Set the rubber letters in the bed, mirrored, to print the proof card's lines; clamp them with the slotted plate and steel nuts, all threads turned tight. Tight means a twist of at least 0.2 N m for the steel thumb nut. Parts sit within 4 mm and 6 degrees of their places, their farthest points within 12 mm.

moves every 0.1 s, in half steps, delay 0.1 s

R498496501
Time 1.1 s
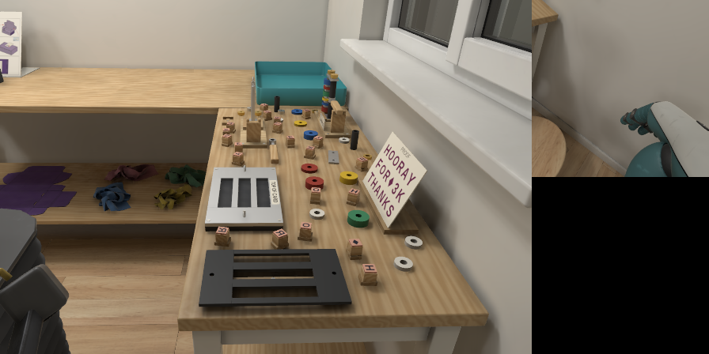C528 R498580268500600500599500511096t515488623i521606624m504606625r487607622l472604602e410580257

Rm500498500
Ri498500500m500481499r500489501l500498501
Ri496500500m500456485r500458494l502476507
Ri495500500m502445462r502437467l506446496
Rm502458456r503449447l507439468
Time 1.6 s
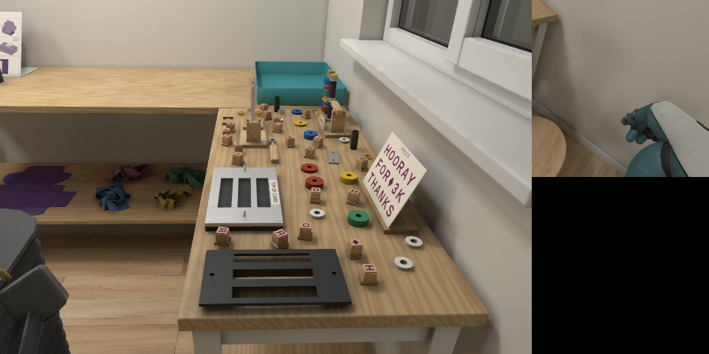C528 R498580268500600500599500511086t515488623i518605624m504573618r487578620l473590608e410580257

Ri498500500m502482469r502476456l505461455
Rr501496479l501489465
Rm500499494l500501483
Rm500500495r500500498
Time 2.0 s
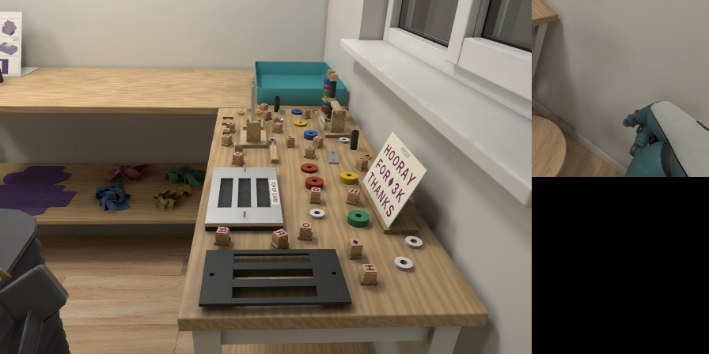C528 R498580268500600500599500511072t515488623i516605624m506544579r490539570l478539564e410580257

R497492503r500501496l501500497
R497484503e501492502
R498472501r500500498e502484507
R496460501499500498500r500500499e503476511
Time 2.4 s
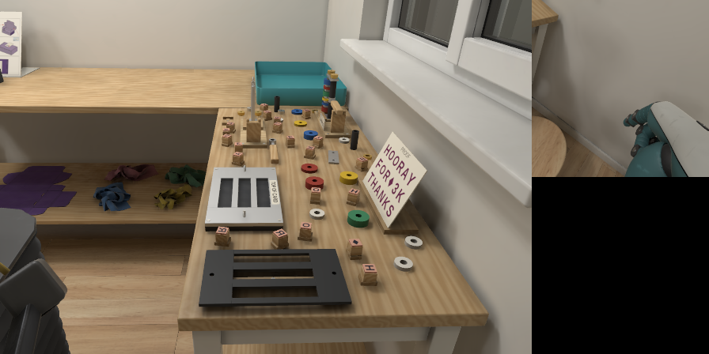C528 R498578268500600500599500511072t515488623i516605624m506544574r490540567l479539560e411580257

R495456503e508474515
R498448501e513470520
R499438502e518462524
R499444502500500500500e512460522
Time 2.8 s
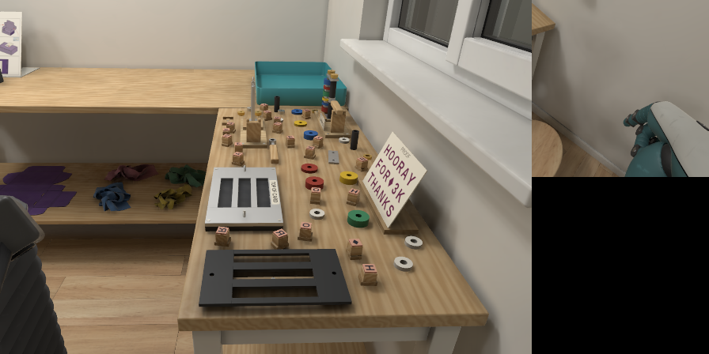C528 R497568267501600500599499511072t515488623i516605624m506544574r490540566l479539560e412574260

R498450501e507460519
R498454501e504460516
R497448503e506458516
R499452504e504458516
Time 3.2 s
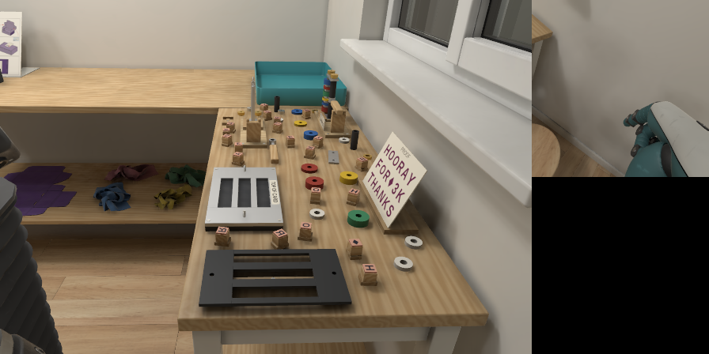C528 R497558267501600500599499511072t515488623i516605624m506544574r490540566l479539560e414565265

R499450502e504456514
R499454502e502456513
R498452501e501456511
R497452503e501456511
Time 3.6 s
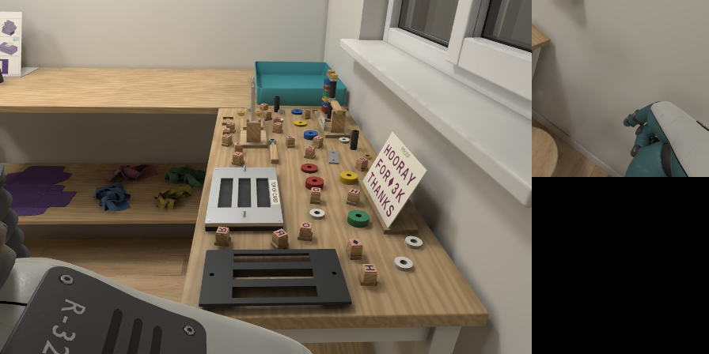C528 R497549268501600500599499511072t515488623i516605624m506544574r490540566l479539560e416556268

R497454503e502456509
R499452502e502456509
R499456502e500458508
R499454502e500456506
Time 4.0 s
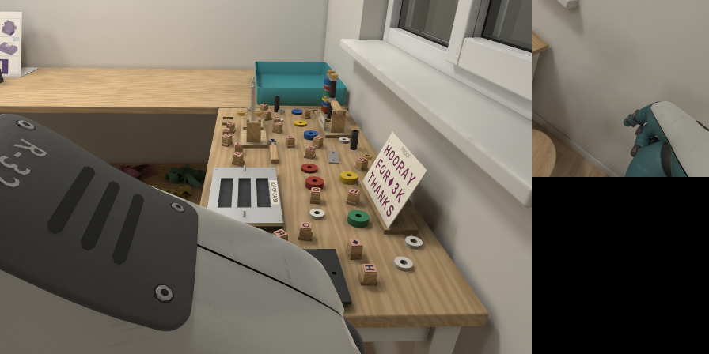C528 R497540267501600500599499511072t515488623i516605624m506544574r490540566l479539560e416547270

R497456503e498456506
R497456503e498456506
R497456503e498456506
R499458502e499456504
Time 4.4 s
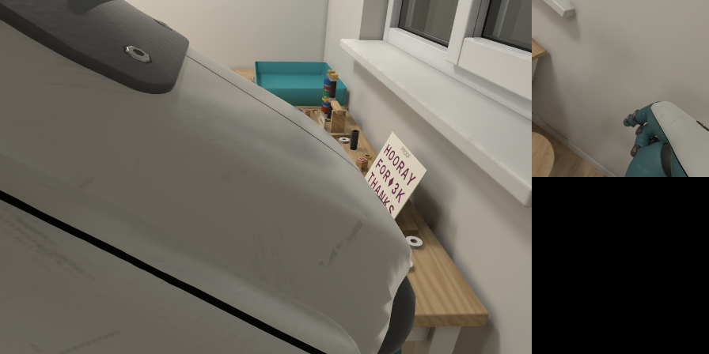C528 R497531268501600500599499511072t515488623i516605624m506544574r490540566l479539560e416539272

R499454502e501454504
R498458501500500500500e499456504
R497458503e499458502
R497462503e498460501
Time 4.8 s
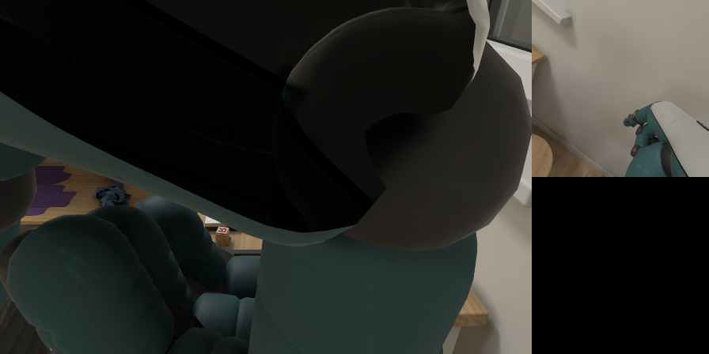C528 R497523267500600500599500511072t515488623i516605624m506544574r490540566l479539560e417530274

R499466502500500500500e496462501
R498476501e490468497
R498486501e492480498
Re495492496
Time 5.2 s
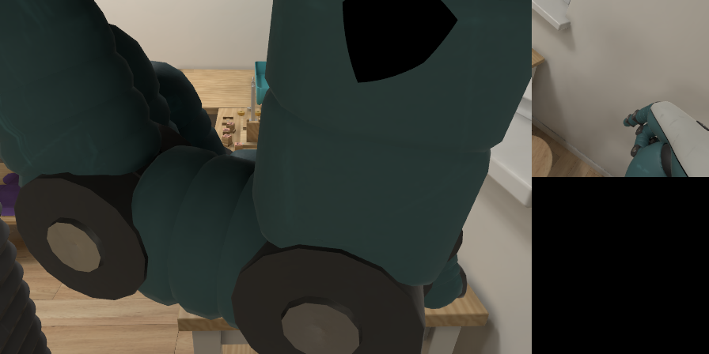C528 R498517268500600500599500511072t515488623i516605624m506544574r490540566l479539560e416523274

hold
hold
R497492503
hold
R497494503t500505501i500495501
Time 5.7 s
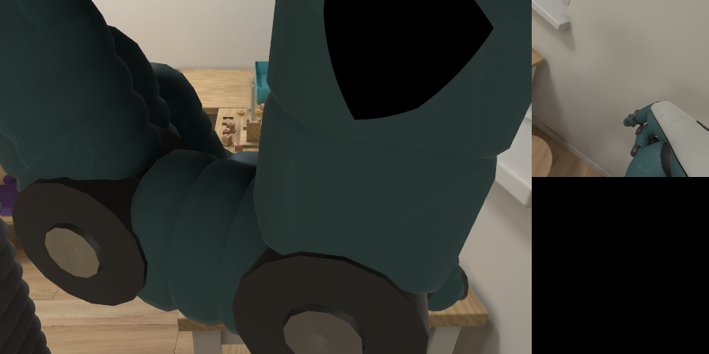C528 R498518268500600500599500511072t515488623i516605624m506544574r490540566l479539560e416522274

R502508509503506505500t500512501i500489501
R509526519509514511500t500508501i500492501
R519550535517522520500t500506500i500494500
R524572545521532527500t500504501i500495501
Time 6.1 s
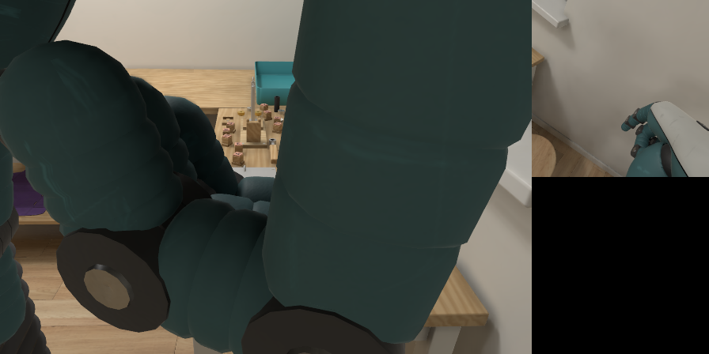C528 R498520269497600503600503507058t515497624i516596625m506544574r490540566l479539560e417523277

R530590553525538534500t500514501i500485501m500500498r500500498l500500498
R532596555527542535500t500505501i500494501m500500499r500500499l500500499
R530592555528540533500t500512500i500489500m500500498r500501498l500500498
R524582547525536530500t500494499i500508499m500500501r500500501l500500501
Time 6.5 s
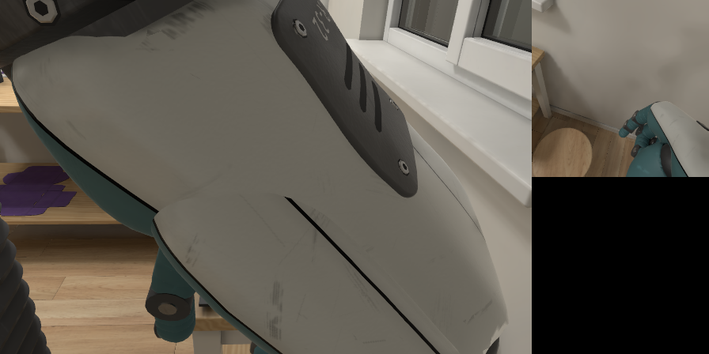C528 R504538280478595524595526485043t515507625i516585626m506544573r490540565l479539559e425526290

R517560536517526522500t500494499
R510538524511516514500
R502516513505508506500
hold
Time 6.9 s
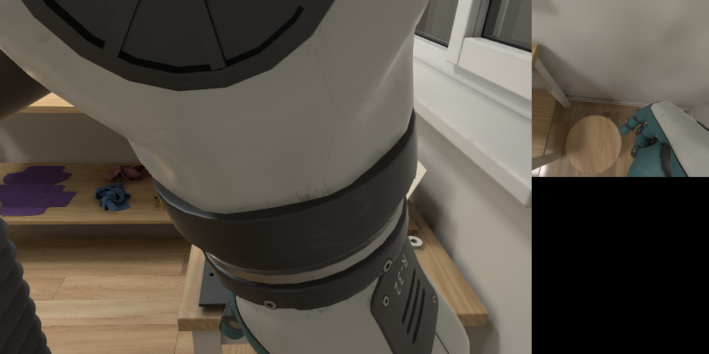C528 R508552288469585542585545472051t515502625i516592625m506544574r490540566l479539560e429525298

hold
R498494501500500500500
hold
hold
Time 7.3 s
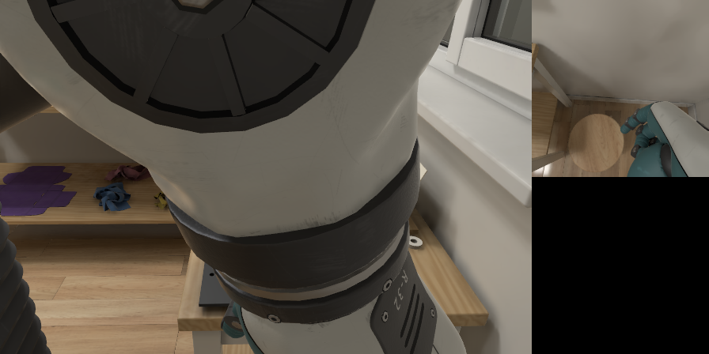C528 R508552288469585543584546471052t515501624i516593625m506544574r490540566l479539560e429525298

R497496503
B500503501
B500511504
B500523509
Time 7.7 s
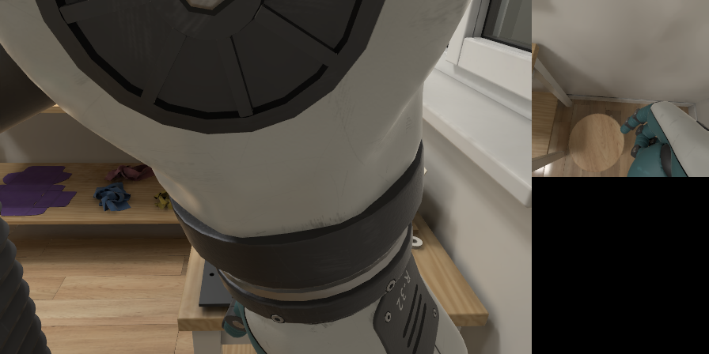C528 R508553289469585543584546471052t515501624i516593625m506544574r490540566l479539560e430525299

B500535513
B500546517
B500554520
B499561523
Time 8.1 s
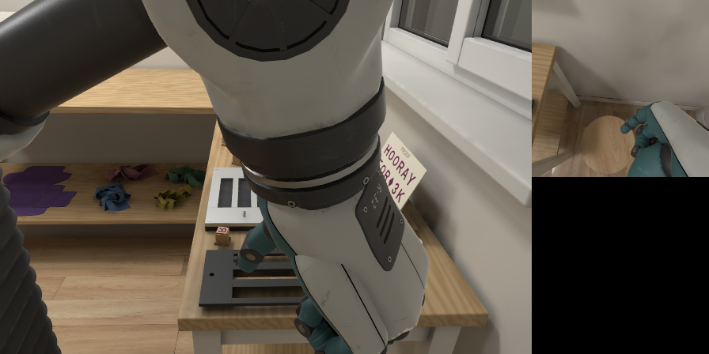C528 R509552307467585542585546474052t515501624i516593625m506544574r490540566l479539560e430525315

B499566525
B499568526
B499566525
B499564524
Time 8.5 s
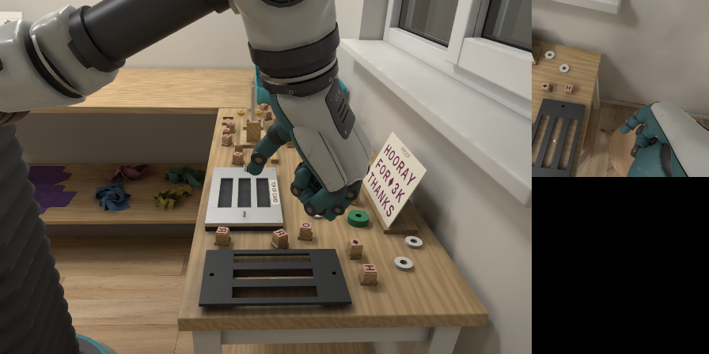C528 R510552346464585539587546480052t515501624i516593625m506544574r490540566l479539560e430525347

B499558522
B500552520
B500543517
B500531512
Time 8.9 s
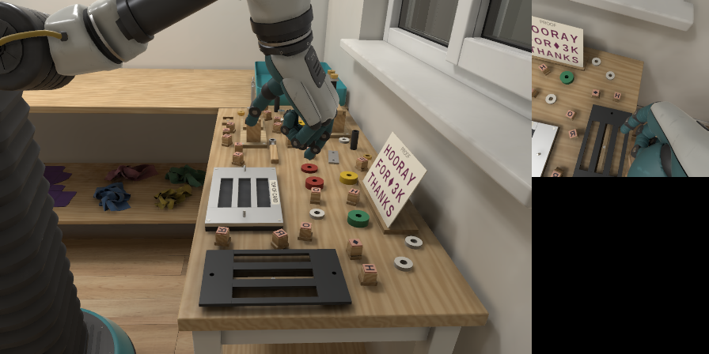C528 R507552381462585537588546486052t515501624i516593625m506544574r490540566l479539560e428525377

B500519507
hold
hold
hold
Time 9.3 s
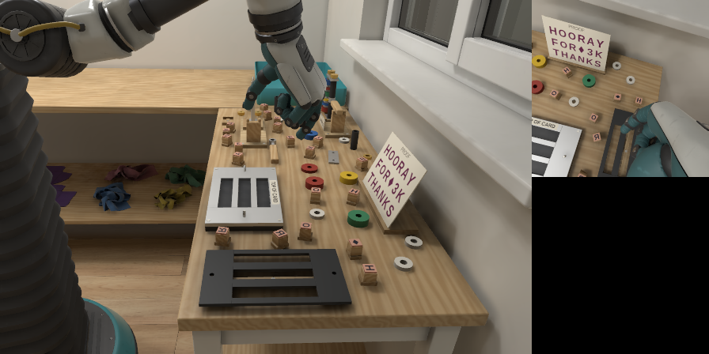C528 R506552395461585535588546488052t515501624i516593625m506544574r490540566l479539560e427525388

hold
hold
hold
hold
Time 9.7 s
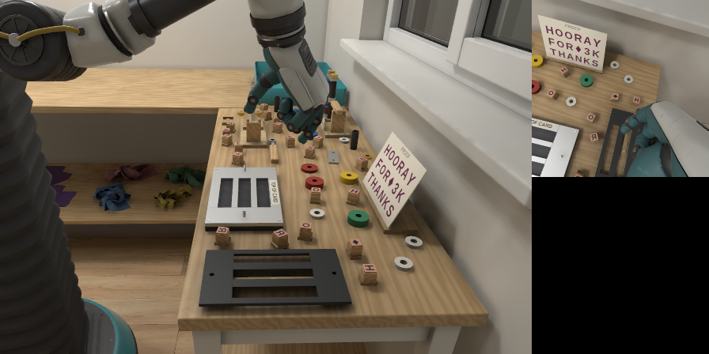C528 R506553393461585536588546488052t515501624i516593625m506544574r490540566l479539560e427525388

hold
hold
hold
hold
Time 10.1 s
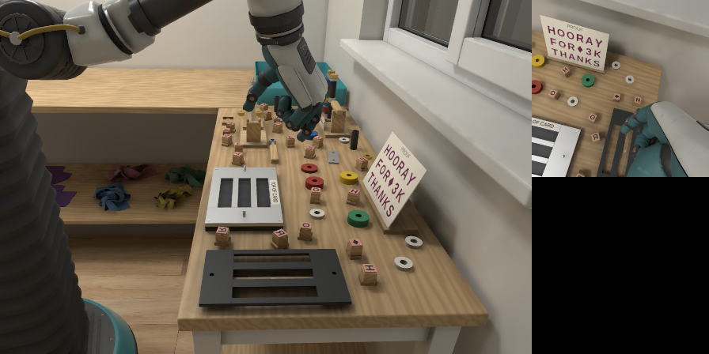C528 R506552394461585536588546488052t515501624i516593625m506544574r490540566l479539560e427525388

B500500504
B500500515
B500500529
B499500544
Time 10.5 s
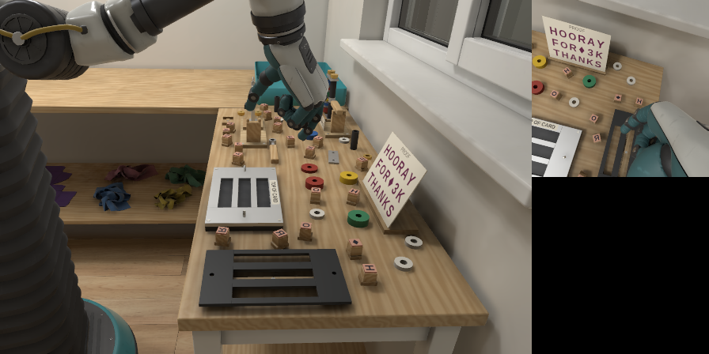C528 R507552396460585535588546489052t515501624i516593625m506544574r490540566l479539560e428525389

B499500556
B499499566
B499499572
B499500575
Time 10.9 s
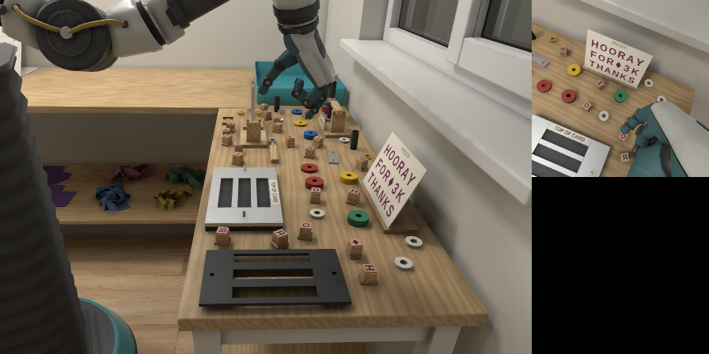C528 R512552423455585529589546503052t515501624i516593625m506544574r490540566l479539560e435525404

B499500576
B499500571
B499499566
B500499555
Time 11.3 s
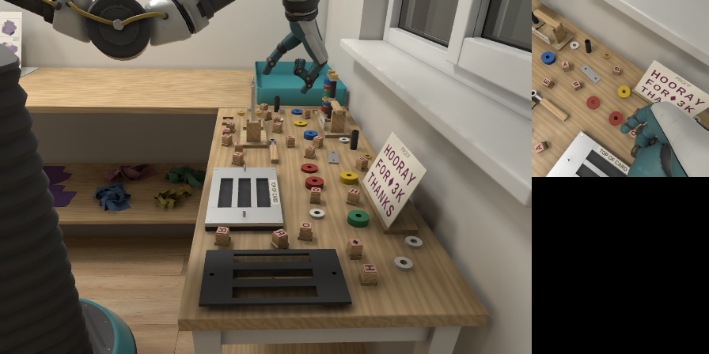C528 R512552461450585518586546522052t515501624i516593625m506544574r490540566l479539560e441525426

B500500544
B500500530
B499500516
hold
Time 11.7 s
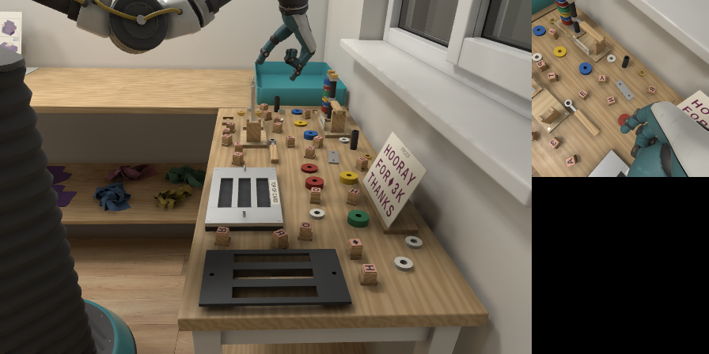C528 R508553484448585511582546534052t515501624i516593625m506544574r490540566l479539560e442525439

hold
hold
hold
hold
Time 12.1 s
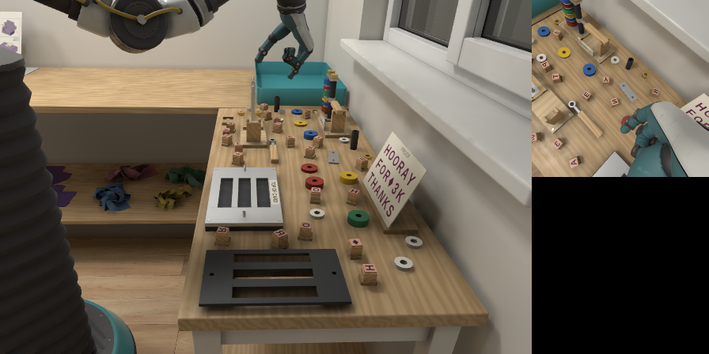C528 R507552485448585511582546534052t515501624i516593625m506544574r490540566l479539560e442525440

hold
hold
hold
hold
B500500507
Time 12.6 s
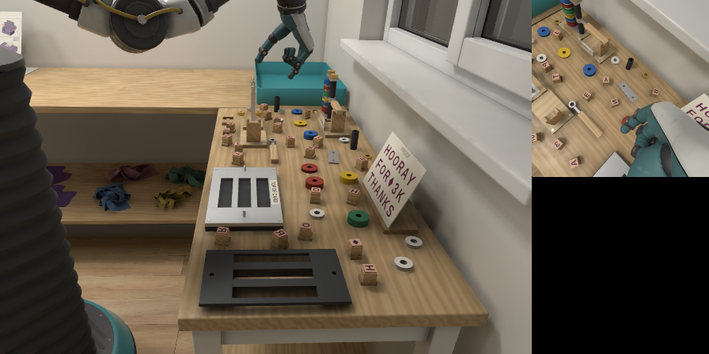C528 R508552485448585511582546534052t515501624i516593625m506544574r490540566l479539560e442525440

B501500522
B501500540
B502501554
B502501561
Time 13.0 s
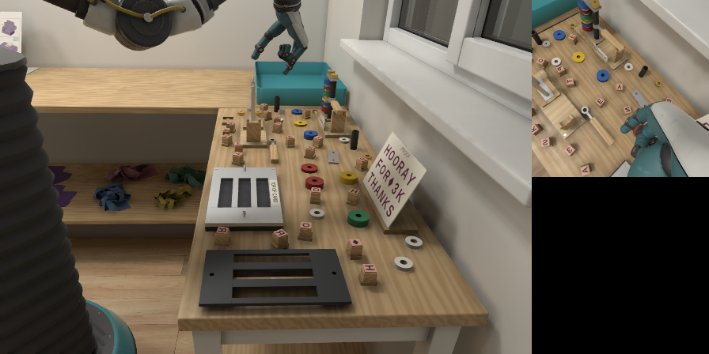C528 R504552498447585507579546541052t515501624i516593625m506544574r490540566l479539560e442525447

B502501560
B501501552
B501500536
B500500518
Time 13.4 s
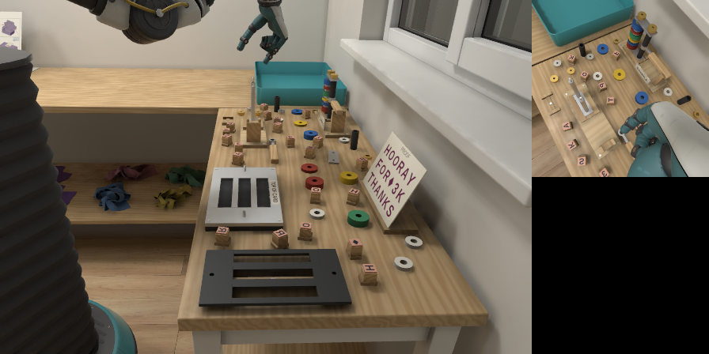C528 R493553526447585498571546553052t515501624i516593625m506544574r490540566l479539560e440525465

hold
hold
hold
hold
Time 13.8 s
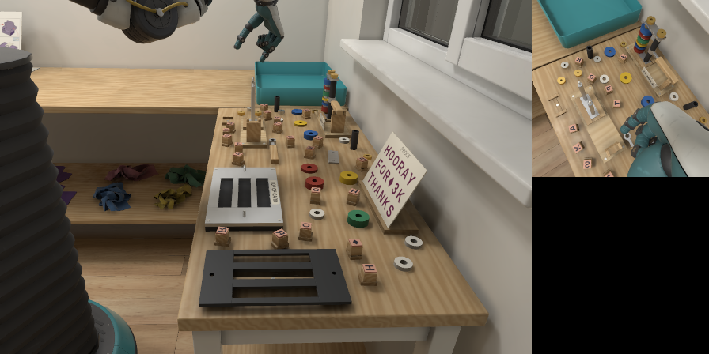C528 R491552528447585497570546554052t515501624i516593625m506544574r490540566l479539560e440525468

hold
hold
hold
hold
R490510499501504496500t500510500i500489500
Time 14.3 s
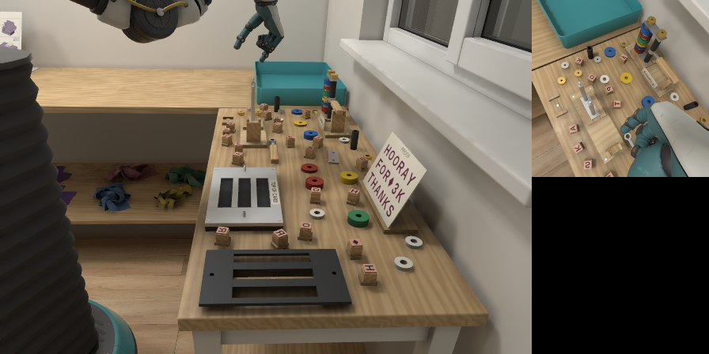C528 R491552529447585497570546554052t515501624i516593625m506544574r490540566l479539560e440525468

R484526504501508490500t500512500i500487500
R474546509501514484500t500511500i500488500
R468560511500518477500t500510500i500488500
R461576514497522474500t500510500i500488500
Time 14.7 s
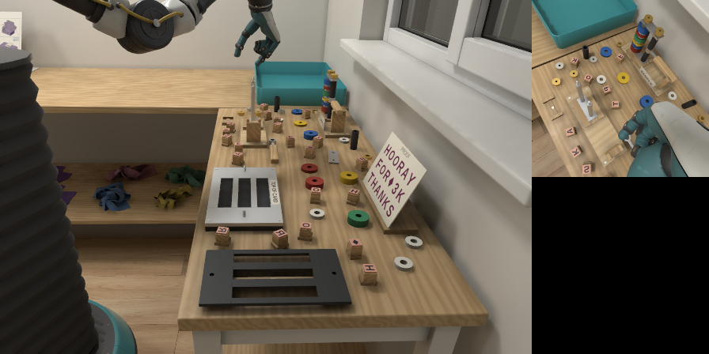C528 R489558529452588500576541551036t515512625i516580625m506544574r490540566l479539560e436532466

R458584517496526472500t500509500i500493500
R455590518494528469500t500508500i500495500
R455592518495528467500t500503499i500494499
R455590518492526469500t501515496i502481495m500500498r500501498l500500498
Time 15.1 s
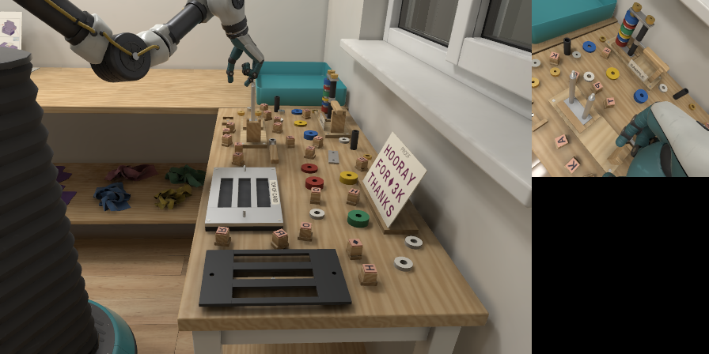C528 R482575533471596505590525535020t515522625i516570625m506544574r490540566l479539560e422547465

R457588519492526471500t500505499i500495499m500499500r500500499l501500500
R462580516491524474500t501515497i501489497m500500498r500500498l500500498
R467572513492520479500t499494502i498510503m500500501r500500501l500500501
R478552510494514484500
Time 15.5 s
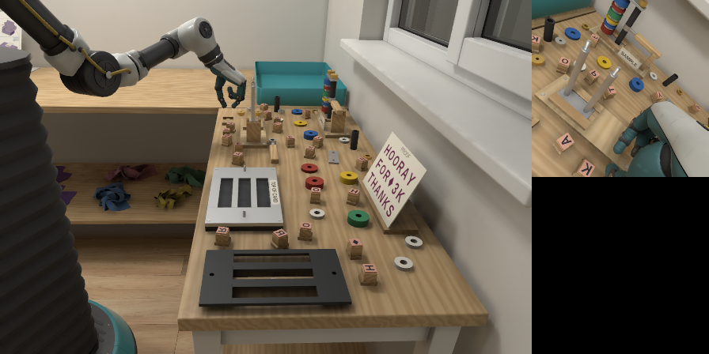C528 R475594537492600503598508517004t516532623i517559623m506543573r490540565l479539559e405554467

R486536506495508488500m500500502
R493516502
hold
Ri500501500
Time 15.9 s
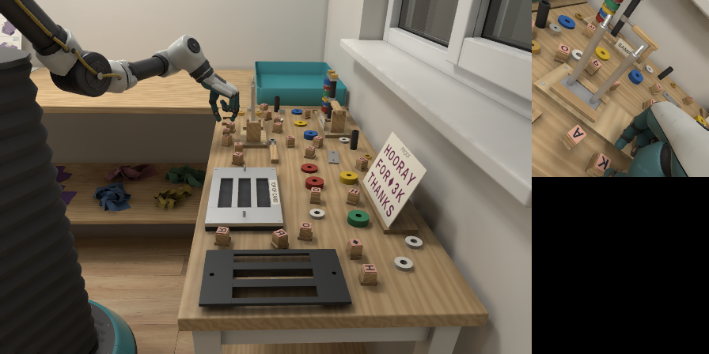C528 R472603538500600500599500510014t515526624i515567626m506544574r490540566l478539559e400554470

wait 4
R497494497
R497492497
hold
hold
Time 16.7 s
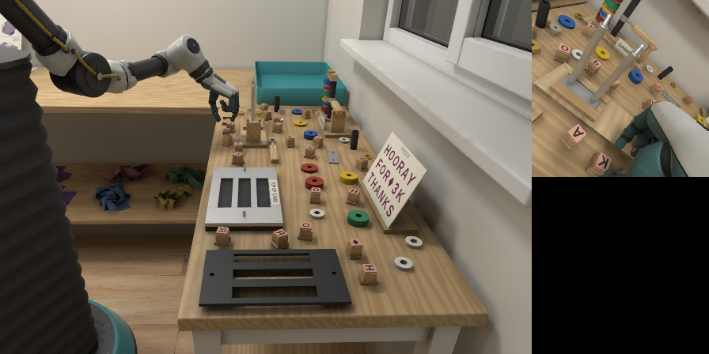C528 R472603538500600500599500510015t515525624i515568626m506544575r490540566l478539559e400555469

hold
R500508500
R500520500500502500500
R500532500
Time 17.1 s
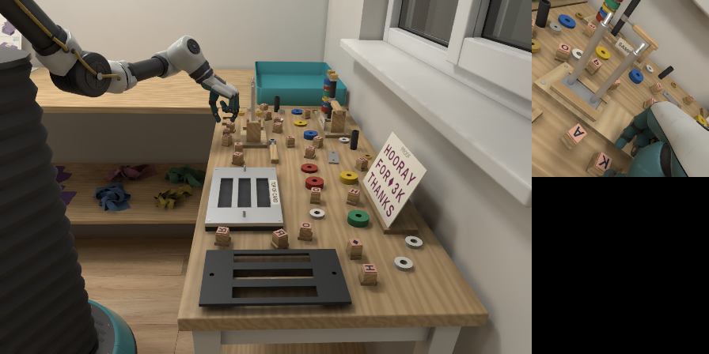C528 R472604538500600500599500510015t515525624i515568626m506544575r490540566l478539559e400555470

R500534500
R498530499
R498518499
R498506499
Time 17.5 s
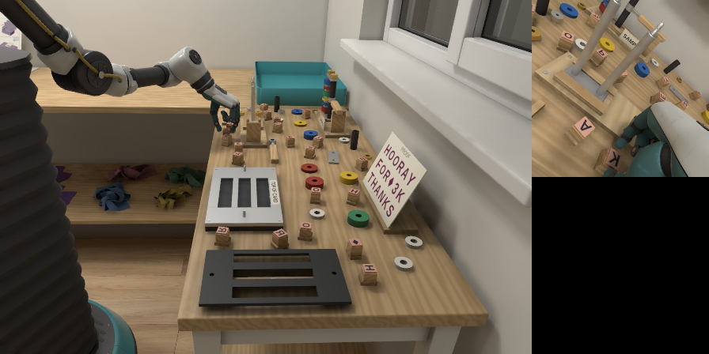C528 R472611538500600500600500509015t515525624i515568626m506544575r490540566l478539559e401554470

R498500499
hold
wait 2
Rt500505500i500494500
hold
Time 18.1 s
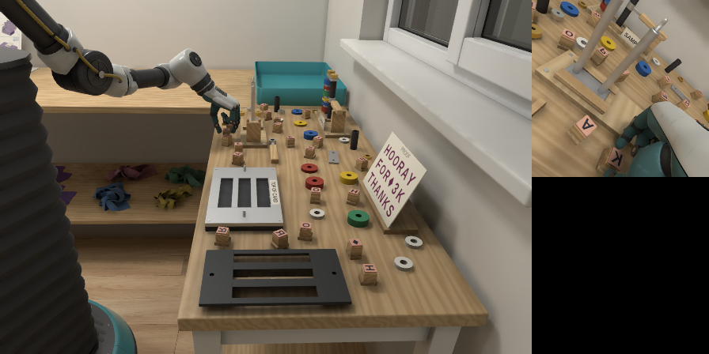C528 R472612538500600500600500509015t515526624i515567626m506544575r490540566l478539559e401554470

Rt500505500i500494500
Rt501500500i500497500
Rt501505499i501493498m500500499
Rt501511497i502488496m500500497r500500497l501500497
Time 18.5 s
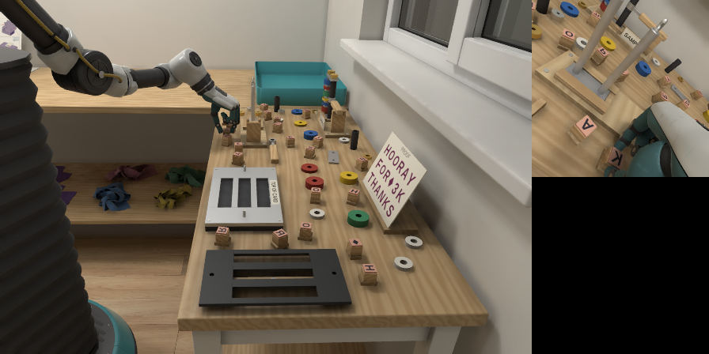C528 R472612538500600500600500509010t515528625i515563626m506544574r490540566l478539559e401554470

Rt501515496i502486495
Rt501516495m500500497r500500497
Rt501516495i502487495m500500497r500500497l501500498
Rm500500497l501500498
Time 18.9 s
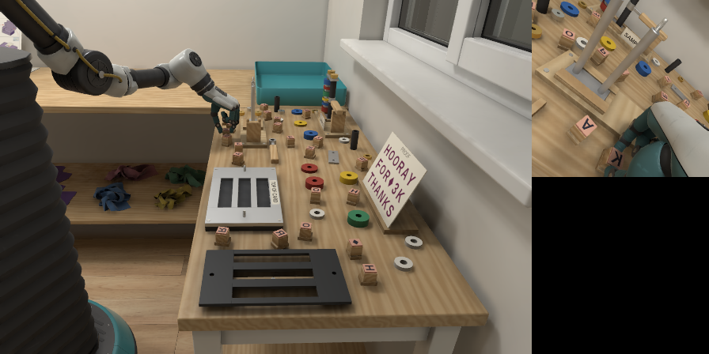C528 R472612538500600500600500509008t515530624i515561625m506544571r490540563l479539557e401554470

R498486499i502486495m500500497r500500497l500500498
R498468499t501514496m500500497r500500497l500500498
R499450483
R500436456m500500497r500501497l500501498
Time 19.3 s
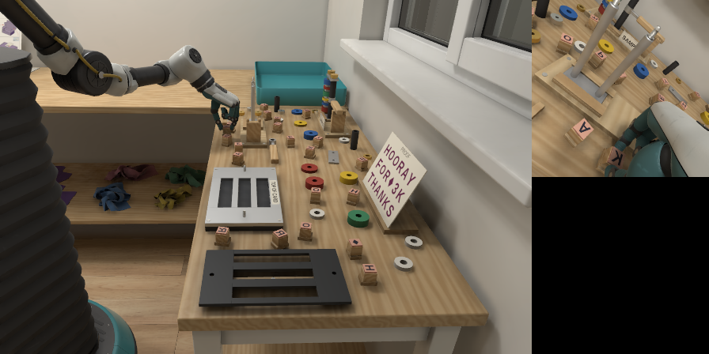C528 R472608538500600500600500509008t515530624i515562625m506544567r490540559l479539554e401554470

R503442424501502498500
R505460397501502496500m500500497l500501498
R506482379500502494500
R507492377500502494500m500501498r499501499l500501499
